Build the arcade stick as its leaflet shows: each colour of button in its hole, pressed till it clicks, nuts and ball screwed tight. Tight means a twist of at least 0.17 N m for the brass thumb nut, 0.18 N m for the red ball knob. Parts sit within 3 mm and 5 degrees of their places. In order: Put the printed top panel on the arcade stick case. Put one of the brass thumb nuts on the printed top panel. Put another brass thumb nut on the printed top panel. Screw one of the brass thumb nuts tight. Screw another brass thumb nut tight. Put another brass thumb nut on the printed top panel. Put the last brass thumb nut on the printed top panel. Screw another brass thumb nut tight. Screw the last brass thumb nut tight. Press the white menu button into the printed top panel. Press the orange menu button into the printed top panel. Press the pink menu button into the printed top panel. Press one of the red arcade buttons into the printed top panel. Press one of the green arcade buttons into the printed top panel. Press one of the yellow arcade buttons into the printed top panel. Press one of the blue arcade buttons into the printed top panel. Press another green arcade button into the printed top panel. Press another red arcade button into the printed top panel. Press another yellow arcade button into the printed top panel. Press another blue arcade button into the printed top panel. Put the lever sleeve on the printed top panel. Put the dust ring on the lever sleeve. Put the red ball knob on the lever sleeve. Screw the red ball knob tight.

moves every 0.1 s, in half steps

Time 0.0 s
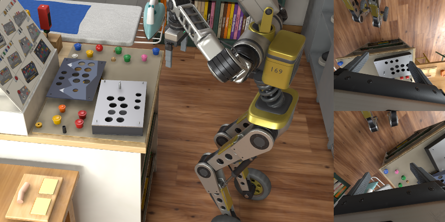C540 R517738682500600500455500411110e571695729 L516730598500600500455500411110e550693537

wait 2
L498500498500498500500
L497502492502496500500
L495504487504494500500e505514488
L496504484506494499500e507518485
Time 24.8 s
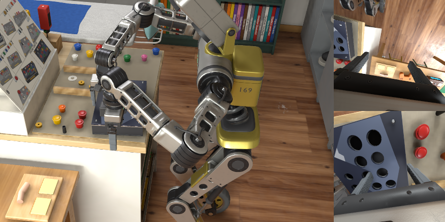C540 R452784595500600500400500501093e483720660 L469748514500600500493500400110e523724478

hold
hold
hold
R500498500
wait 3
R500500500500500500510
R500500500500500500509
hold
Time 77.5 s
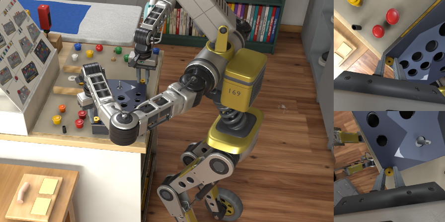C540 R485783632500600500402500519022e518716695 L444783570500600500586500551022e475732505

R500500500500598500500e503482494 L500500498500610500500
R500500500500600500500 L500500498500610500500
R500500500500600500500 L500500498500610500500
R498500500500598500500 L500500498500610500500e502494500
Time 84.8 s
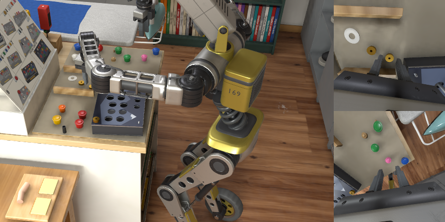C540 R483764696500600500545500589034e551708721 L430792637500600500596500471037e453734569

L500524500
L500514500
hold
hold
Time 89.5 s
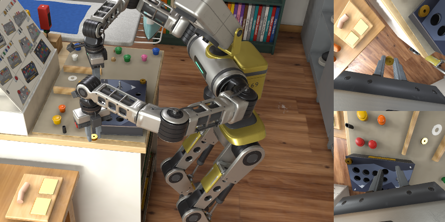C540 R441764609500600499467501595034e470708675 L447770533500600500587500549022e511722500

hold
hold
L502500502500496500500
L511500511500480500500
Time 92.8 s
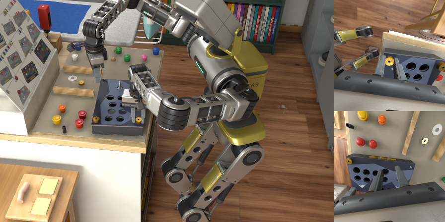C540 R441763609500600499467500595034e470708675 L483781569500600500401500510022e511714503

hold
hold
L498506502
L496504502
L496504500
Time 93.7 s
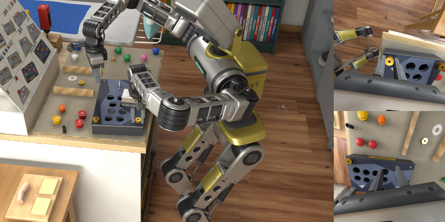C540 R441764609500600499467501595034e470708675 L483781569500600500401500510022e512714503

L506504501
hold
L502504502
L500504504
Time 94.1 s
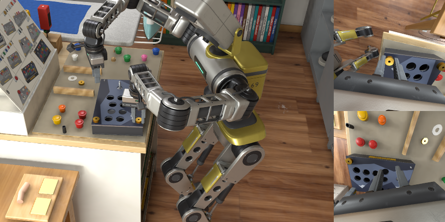C540 R441764609500600500467500595034e470708675 L483781569500600500401500510022e512714503

L498504504
L496504502
L496500498
L496500498
L498502496
hold
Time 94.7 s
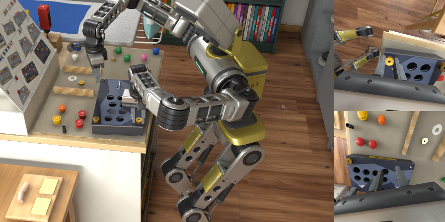C540 R441764609500600499467501595034e470708675 L483782569500600500401500511022e511714504

hold
R491508513500488500503
R481518528500476500500
R467532547500460500500
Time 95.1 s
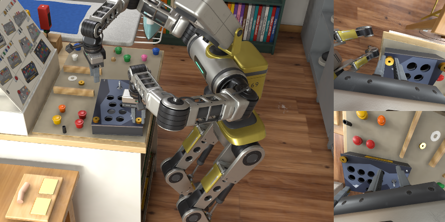C540 R438766614500600499456501590037e470710677 L483782569500600500401500511022e511714504

R458542562500448500500
R453546572500440500500
R451546574502438500500
R451546574502436500500
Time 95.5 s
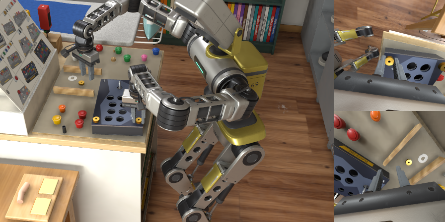C540 R428776629501600500421500561037e471717685 L483782569500600500401500511022e511714504

R453546572500438502500
R458544564500446502500
R467540551500456500500
R479534532500470500500
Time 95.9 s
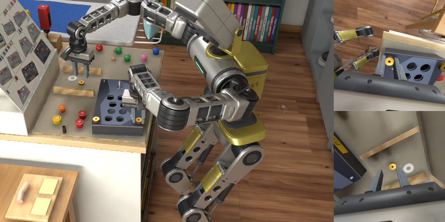C540 R419786642501600500404501528037e473724690 L483782569500600500401500511022e511714503

R488526517502484500500e502504502
R495514508 Le502494502
hold
hold
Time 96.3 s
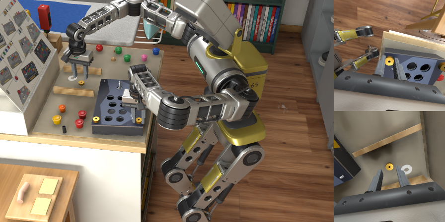C540 R419788644500600500403500524037e473724690 L483782569500600500401500511022e511714504

hold
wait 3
R498512500
R500524500
R500532500
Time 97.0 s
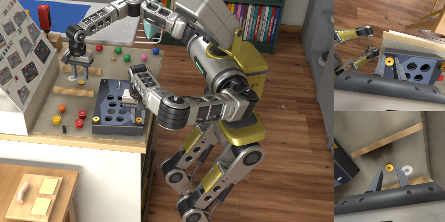C540 R419791644500600500403500524037e472725690 L483782569500600500401500511022e511714504

R500532500498500502500
R500526500
R500520500500500500500
R500512500
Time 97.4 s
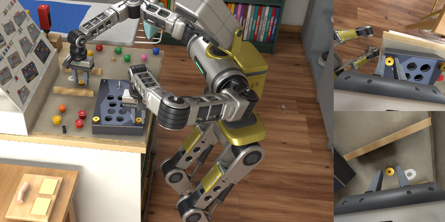C540 R419796644500600500403500524037e472728690 L483782569500600500401500511022e511714504

hold
hold
R498500498500500500475
hold
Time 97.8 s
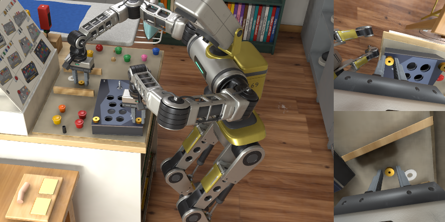C540 R419797644500600500403500524029e472728690 L483782569500600500401500511022e511714504

hold
R500500500
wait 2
R502480498500496500500
R506460497500488500500
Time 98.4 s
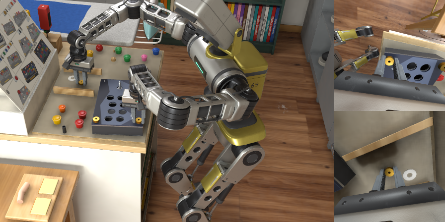C540 R419795644500600500403500523023e472727690 L483782569500600500401500511022e511714504

R517452492500468500500
R525454486500448500500
R532462485500436500500
R534472485500434500500e509482509
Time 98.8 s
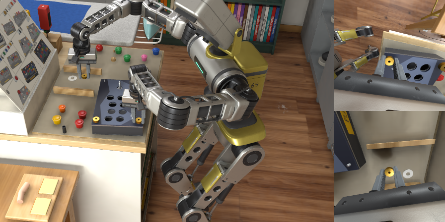C540 R424786641499600500401499488023e474724693 L483782569500600500401500511022e511714504

R534476483500434500500e507484507
R534476483502434498500
R534476485502432498500
R532476483500432500500
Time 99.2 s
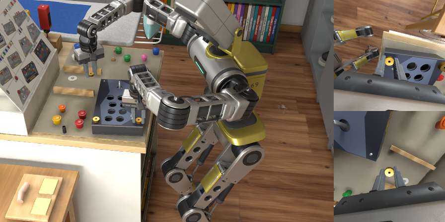C540 R431780638500600500420500441023e476722694 L483782569500600500401500511022e511714504

R534476483500434500500
R534476485500434500500
R534478485500434500500
R532478483500434498500
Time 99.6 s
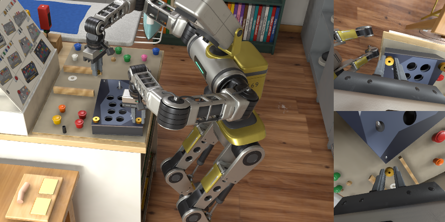C540 R439775635499600500459499409023e477721696 L483782569500600500401500511022e511714504

R530482485500440498500e502488498
R525488486500448500500
R519500490500464500500
R511508495500478498500
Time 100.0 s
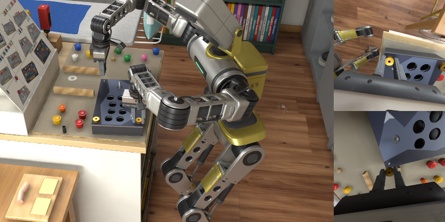C540 R444773632500600500496500400023e478720696 L483782569500600500401500511022e511714504

R504508498
R502504498500498500500
hold
hold
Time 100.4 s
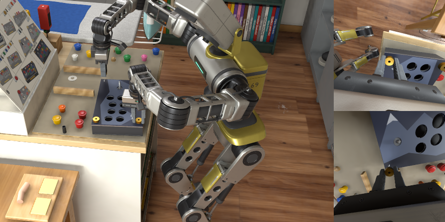C540 R445774632500600500500500400023e478720696 L483782569500600500401500511022e511714504

hold
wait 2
R498516500
R500532500
R500534502
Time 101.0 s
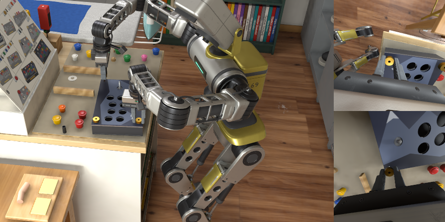C540 R445778632500600500501500400023e477722696 L483782569500600500401500511022e511714504

R500528500
R500522500
R500516500
hold
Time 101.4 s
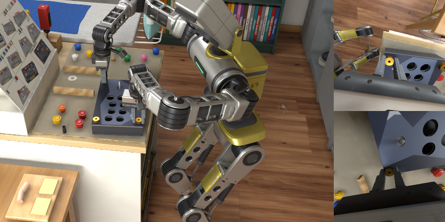C540 R445782632500600500500500400023e477723697 L483782569500600500401500511022e511714504

R500504498
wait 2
R500504498500540500500 L498502498500546500500
R500504500500582500500 L500502500500594500500
R500504500500598500500e500492498 L500502500500612500500
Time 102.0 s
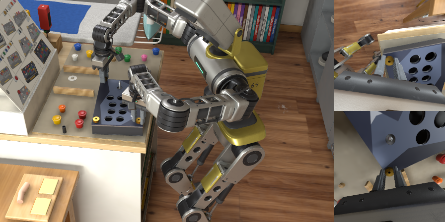C540 R445782632500600500471500404022e477724697 L483782569500600500410500543022e511715503

R500504500500600500500 L500502500500614500500
R498504500500600500500 L500502500500612502500
R498504500500600500500 L500502500500612502500
R498504500500602500500e500492498 L500502500500614500500
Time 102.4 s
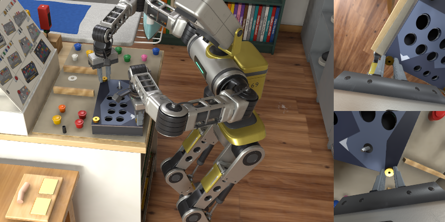C540 R445782632500600500409500458022e477723696 L483782569500600500483500598022e510719503

R498504500498602500500 L500502500500614500500
R498504500498600500500 L500502500500614500500e500508496
R498504500500600500500 L500502500500614500500
R498504500500600500500 L500502500500612500500
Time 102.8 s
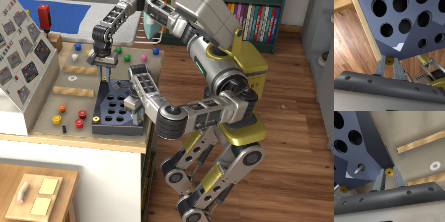C540 R445782632500600500405500531022e477721696 L483782569500600500563500578022e510721503

R498504500500600500500 L500502500500612500500
R498504500500600500500e500492498 L500502500500612500500
R498504500500600500500 L500502500500614500500
R500504500500602500500 L500502500500614500500
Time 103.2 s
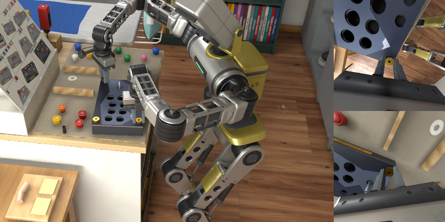C540 R445782632500600500451500587022e478720696 L483782569500600500600500504022e509724502

R500504502500602500500 L500502500500612500500e500506498
R500504500500600500500 L500502500500612500500
R500504500500600500500e500492498 L500502498500612500500
R500504500500600500500 L500502498502612500500
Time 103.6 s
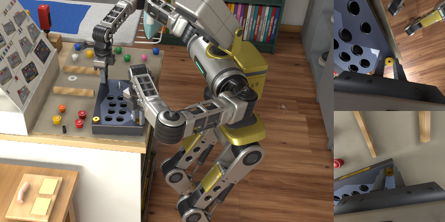C540 R445782632500600500524500597022e478720696 L483782569500600500569500428022e509726502

R500504500500600500500 L500502498500612500500
R500504500500600500500 L500502500500612500500
R500504500500600500500e502494500 L500502500500612500500
R500504500498600500500 L500502500500612500500
